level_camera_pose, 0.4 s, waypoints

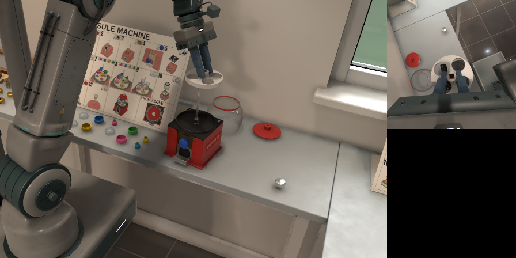R 62 449 949, 33 91 -27, -65 1 -76, 21. Base. Camera 718, 4 56 83, 100 -7 0
R516612487533591473435501424021 B500500500

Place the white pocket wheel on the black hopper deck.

R513619486533591473435501424000
